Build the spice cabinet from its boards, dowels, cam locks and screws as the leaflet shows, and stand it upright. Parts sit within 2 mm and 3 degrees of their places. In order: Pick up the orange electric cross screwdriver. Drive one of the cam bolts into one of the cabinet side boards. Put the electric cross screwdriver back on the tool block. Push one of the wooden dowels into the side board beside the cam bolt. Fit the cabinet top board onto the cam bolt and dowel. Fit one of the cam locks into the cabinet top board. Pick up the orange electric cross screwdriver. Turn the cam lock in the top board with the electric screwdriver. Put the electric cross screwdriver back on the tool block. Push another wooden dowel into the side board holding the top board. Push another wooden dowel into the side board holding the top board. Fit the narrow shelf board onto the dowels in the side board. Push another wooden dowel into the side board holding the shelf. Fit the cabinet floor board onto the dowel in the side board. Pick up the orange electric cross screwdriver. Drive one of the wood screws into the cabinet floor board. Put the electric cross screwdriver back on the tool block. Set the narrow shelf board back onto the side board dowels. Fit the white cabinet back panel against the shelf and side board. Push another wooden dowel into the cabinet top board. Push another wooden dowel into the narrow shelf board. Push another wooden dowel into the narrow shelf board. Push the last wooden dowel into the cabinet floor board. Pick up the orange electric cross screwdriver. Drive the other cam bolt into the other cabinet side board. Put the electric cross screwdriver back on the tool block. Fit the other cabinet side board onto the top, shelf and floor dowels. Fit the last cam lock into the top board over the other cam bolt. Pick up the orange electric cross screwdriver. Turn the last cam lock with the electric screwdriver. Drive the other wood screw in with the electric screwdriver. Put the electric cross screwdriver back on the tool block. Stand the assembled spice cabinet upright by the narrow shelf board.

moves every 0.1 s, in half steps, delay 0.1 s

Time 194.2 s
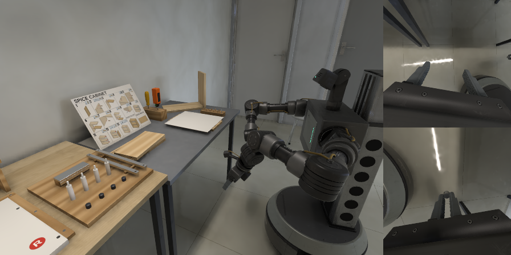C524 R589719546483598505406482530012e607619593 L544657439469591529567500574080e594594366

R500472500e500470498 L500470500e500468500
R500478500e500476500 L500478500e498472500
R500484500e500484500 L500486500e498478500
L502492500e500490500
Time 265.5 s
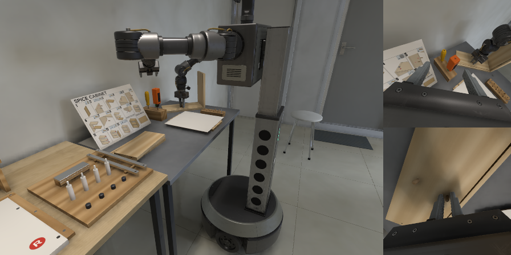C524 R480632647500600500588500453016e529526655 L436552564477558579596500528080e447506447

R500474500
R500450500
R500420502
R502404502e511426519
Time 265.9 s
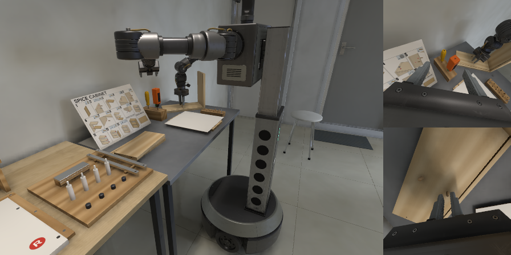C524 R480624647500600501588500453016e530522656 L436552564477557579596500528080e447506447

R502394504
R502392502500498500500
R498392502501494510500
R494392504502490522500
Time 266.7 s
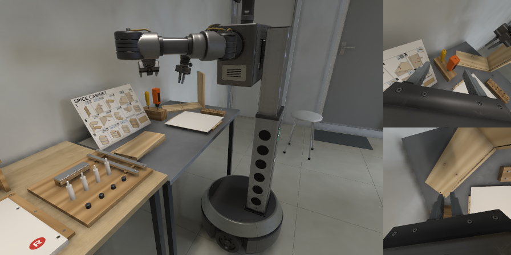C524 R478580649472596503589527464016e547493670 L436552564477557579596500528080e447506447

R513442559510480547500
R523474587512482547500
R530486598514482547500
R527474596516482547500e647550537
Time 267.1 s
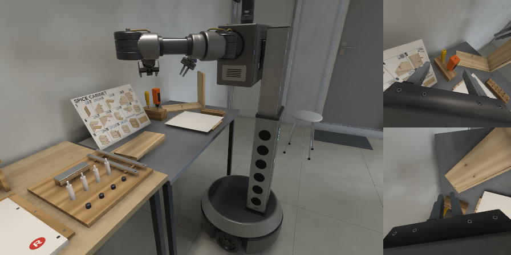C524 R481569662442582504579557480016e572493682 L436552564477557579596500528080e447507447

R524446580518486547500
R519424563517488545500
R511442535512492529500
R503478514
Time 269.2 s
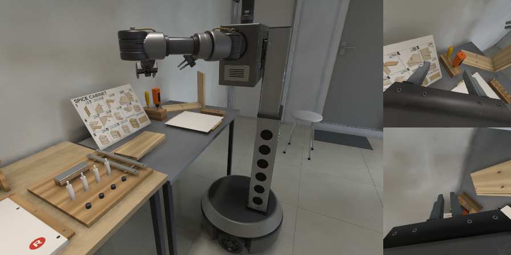C524 R473557669418557498557582501016e591503688 L433552550470558576593500537080e454506437

R498498498 B500500560
B500500566
B500500572
L500500498 B500500577
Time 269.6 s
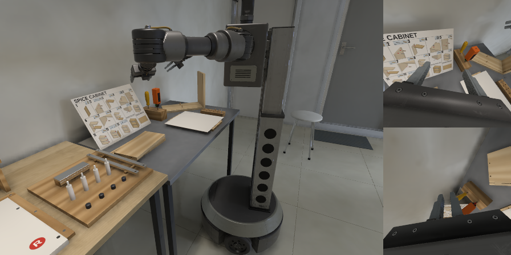C524 R448557646420557483556582512016e563503687 L432552523457558569585500553080e471507416

R500500498 B500500580
B500500582
L502498498 B500500583
B500500584
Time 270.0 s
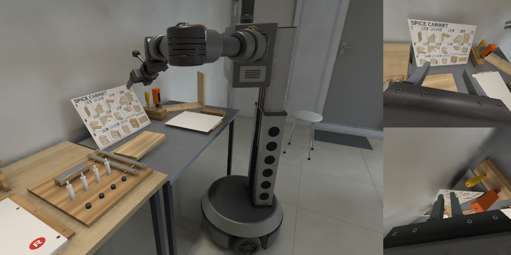C524 R424557610426557465552582525016e526503678 L437552487441558557570500572080e500507393

B500500583
B500500580
B500500576
L500500502 B500500572
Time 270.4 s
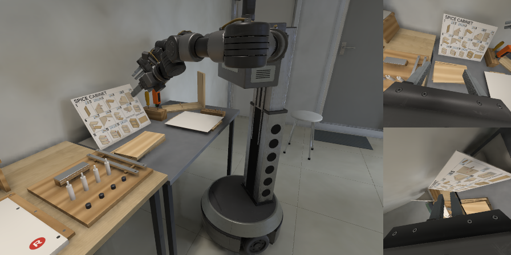C524 R409557570437557448544582537016e491503659 L451552452429557541551500586080e536506377

B500500567
B500500561
B500500554
R500498502 B500500545
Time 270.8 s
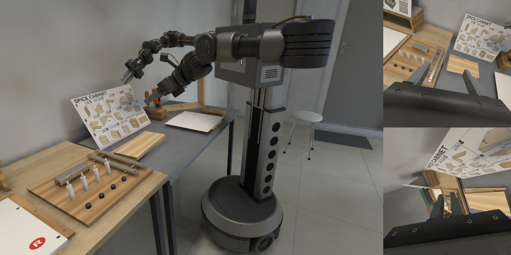C524 R404557535448557437536582544016e466503638 L468552428423557527533500594080e567507370

R500500504 B500500537
L498500504 B500500528
R500500504 B500500519
B500500509
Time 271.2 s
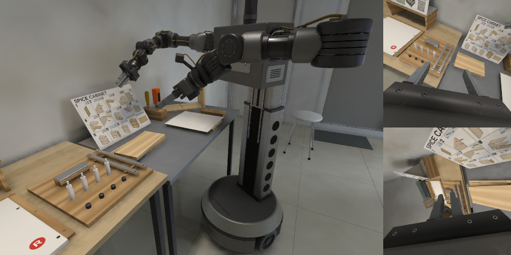C524 R404557517455557432532582548016e455503624 L479552418420557519523500597080e585507369

R500500504 L498498502
hold
R500500502
hold
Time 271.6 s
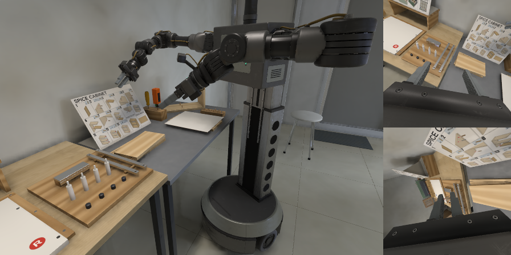C524 R404557516455557431531582548016e453503623 L480552417420558518522500597080e587506370

hold
R503546488515500491540
R504594480531498484540
R502618474539496479540
R502618474540498477540e456498391
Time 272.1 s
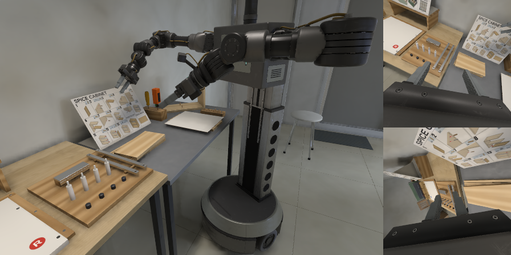C524 R405566514459566437535575556036e450503616 L480552417420557518522500597080e587506370

R506616473540498477540e461500383
R508612475539498479535e466510374
R506610477539498479500e474524370
R506610477538496477500e484534363
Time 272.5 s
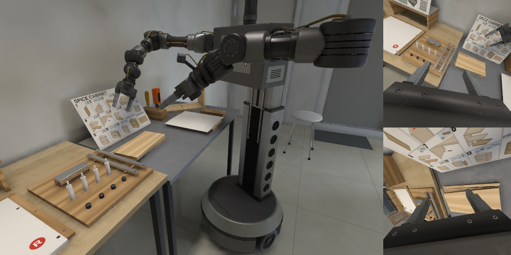C524 R405590509473587458544550575094e441504592 L479552417420558518522500597080e587507370

R506612477538496477500e493544354
R506612479538496477500e509558349
R506600477535498479500e521566348
R507592481533498481500e541570348
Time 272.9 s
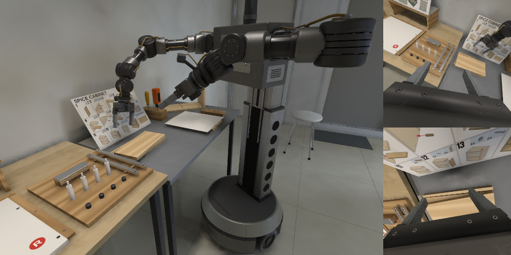C524 R407614504490598483548520586100e440513563 L479552417420558518522500597080e587506370

R503566486523498486500
R501530492512498495500
hold
R498498502
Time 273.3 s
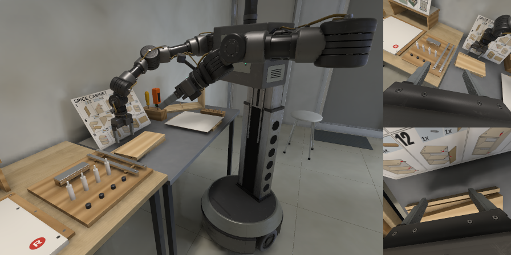C524 R408628501500600500547500588100e447525539 L479552416420557518522500597080e587506370

hold
R498498500500500500500
R500500498
hold
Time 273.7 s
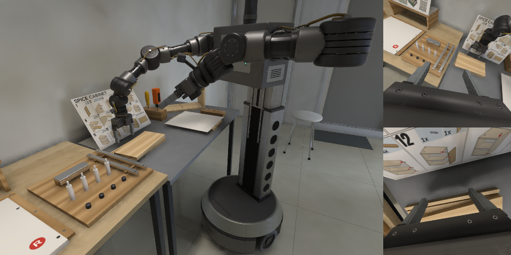C524 R408628501500600500547500588100e447525539 L479552417420557518522500597080e587506370

hold
hold
hold
R498498500
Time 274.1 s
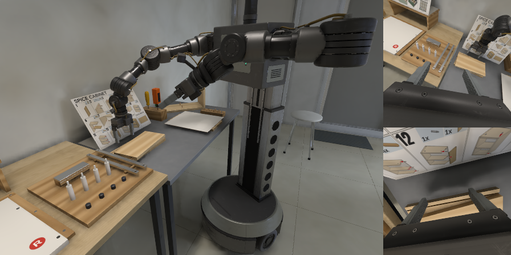C524 R408628501500600500547500588100e447525539 L479552417420557518522500597080e587506370

hold
hold
hold
R500526500 L516512525528486496460
R506550500e517554487 L532524550558472494460
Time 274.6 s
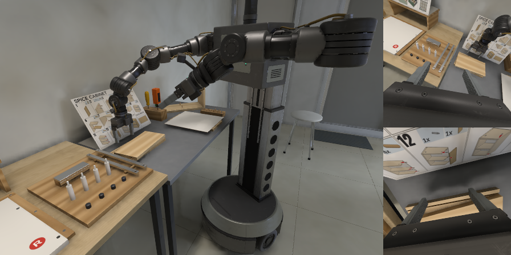C524 R407627501500600500547500588100e447525539 L479552417420557518522500597080e587506370

R525546490e514550495 L539530559571466491460
R543520479 L539528559571468489460
R554504472 L539528563571468487468
R562502469 L541530563573468486500
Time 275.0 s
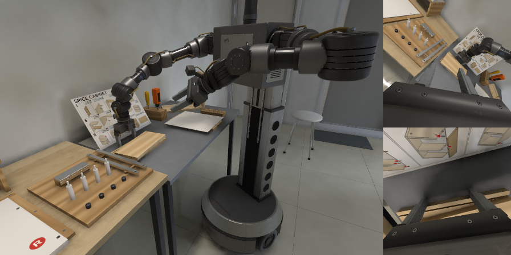C524 R410635500500600500547500588100e449533538 L485557426419553525503462593053e591514369

R562502467 L541530561573470484500
R562500467 L539530559573474482500
R562500465 L539528561573474480500e514544505
R560500469 L539528561571476481500e515548507
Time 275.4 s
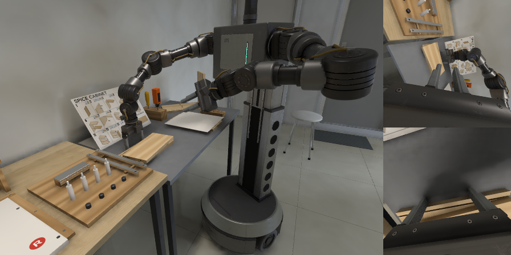C524 R424635493499600500547500588100e448532538 L495564441418546534477419554028e594524370

R560500467 L539530559571476479500
R560500469 L538536555572478476500
R562500465 L538542551572480474500
R562500467 L537550543572480472500
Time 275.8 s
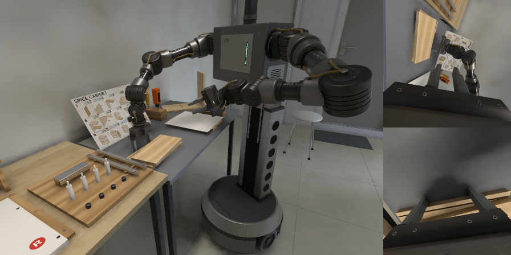C524 R436635486500600500547500588100e449532536 L502570453419540542457410502028e597535372

R560500469 L535556533570482473500
R560500467 L532562530570484471500e530552522
R560500467 L530564526570484469500e526544520
R560500469 L530564524570486469500e524542520
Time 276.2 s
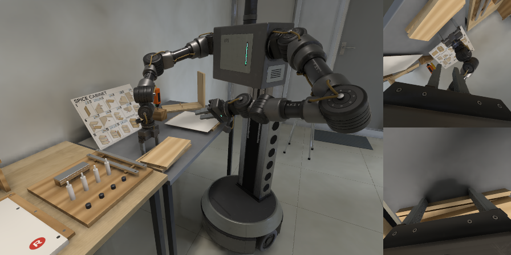C524 R448635479500600500547500588100e452533531 L510582461420533550443432453028e604548376

R562500467 L530566526572486466500e520542521
R556498470 L532564526570488465500e518540523
R529488484 L532562524567490463500
R502472500 L532566524569492461500
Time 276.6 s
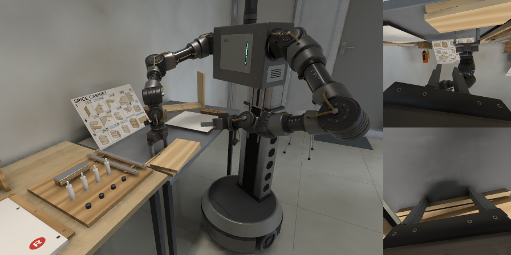C524 R460635473500600500547500588100e456535525 L516595466422525557438479424028e608556380

R486454507 L526566520569494461500
R492446505e485456507 L521566512567496459500
R515454487500488500500 L511560489565496459500
R538472471500478500500 L500556468565498457500
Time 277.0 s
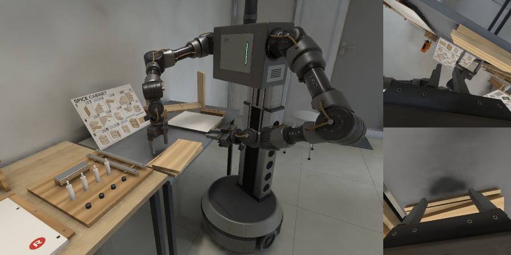C524 R460627473500600500547500588100e454529526 L521609470425517564444535425028e611564385

R536488475 L490552453565500455500
R513496489502494500500 L486548447565500453500
R500500500 L484546447565502453500e483518511
L482544447562504451500
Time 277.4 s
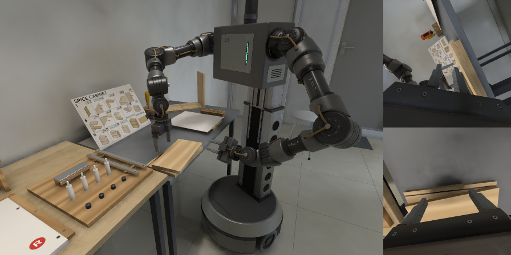C524 R466623469499600500538500592100e456526522 L521619462428510569461576448028e610568388

L482544447562506451500
L486542449557506454500
L492528469536504469500
hold
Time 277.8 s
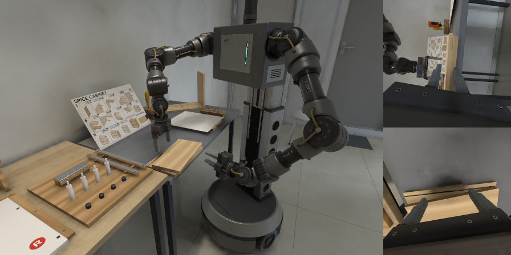C524 R466623469500600500538500593100e456526521 L517629450433501574495600494028e606573392

hold
hold
R500514500498500500500 L485500511
R500528500 L468500525
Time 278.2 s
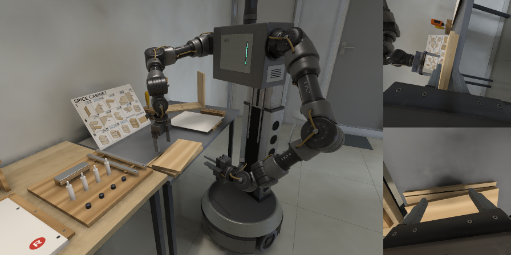C524 R466623469500600500538500593100e456526521 L516630449434500575500600500028e605574393

R498536502 L458498531
R498534502 L458498533
R498522500 L460500531
R506508498 L464500529
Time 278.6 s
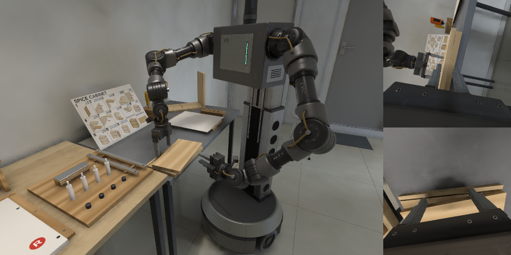C524 R465630469500600500538500593100e457530521 L509630454434500575500600500028e600577395

R525500492500506498500 L475498518
R545498487500512498500
R557500482500514500500
R557498480500514500500 L502500500500500500472
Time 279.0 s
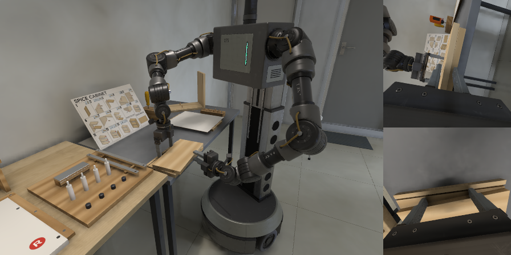C524 R470631468501600500542500591100e458532520 L504630458434500575500600499028e596579398

R533490489
R506480500
R492470507
R490464507
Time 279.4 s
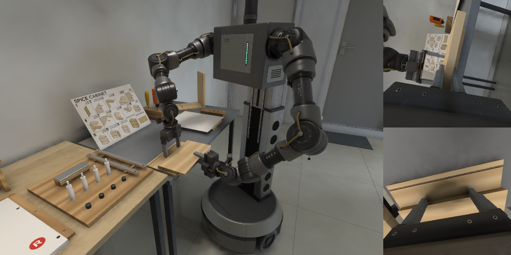C524 R477629465500600500547500588100e460532517 L504630458434500575500600500016e596579398

R492462505
R492468505 L500496502
R496480502 L500476502
R498492500 L500452500500500502500e508474473
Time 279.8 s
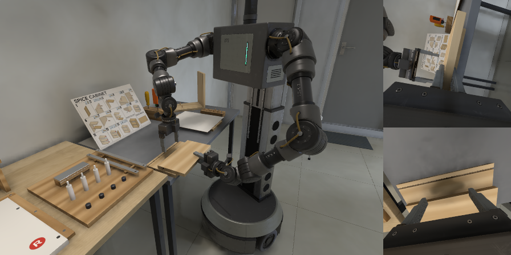C524 R475622466500600500547500588100e458528519 L504630458434500575500600500016e596579398

L500436500
L502438500
L500458500
hold
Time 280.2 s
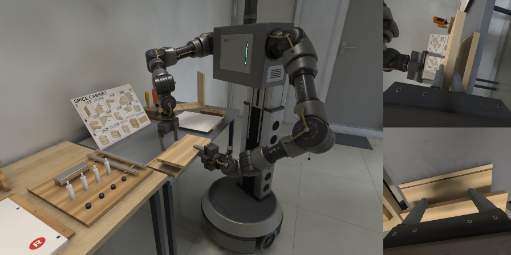C524 R475621466501600500547500588100e458527519 L504619458433501575501600499016e598573392

R500500502
hold
R498494502496500502500 L506494504
R481464508484496505500e467470543 L534474522
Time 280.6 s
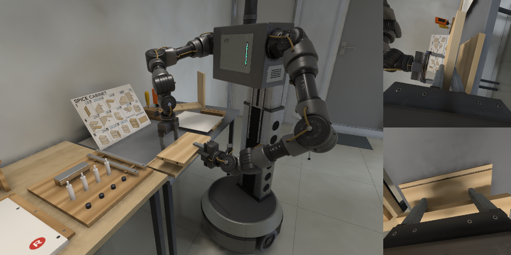C524 R475621466501600500547500588100e457527519 L504618458434500575500600500016e598573391

R461428515473492508500 L563452541
R450408522465490509500 L580438554
R452406524463490509500 L578440552
R452408522463490511500 L550460530
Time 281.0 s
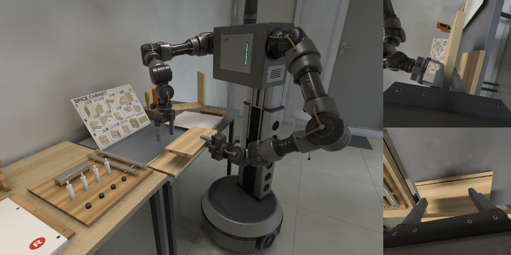C524 R468609469496598483543517589100e448519533 L515610465433501574501600499016e607569388

R449408518463490511500 L521484510e508492495
R447408518465490513500
R447406520465490513500
R452406522465490513500e489478617
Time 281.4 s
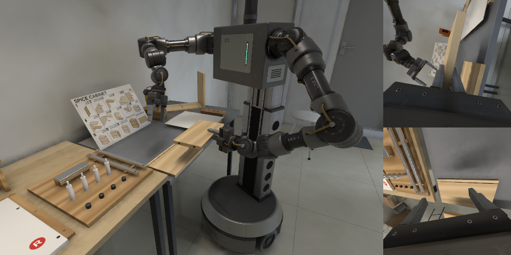C524 R458589473490590458534543584100e440512557 L521605469433500575500600500016e612567387

R452404524465492513500e497480619
R452404522465492515500
R451404520463492517500
R451404520463492517500
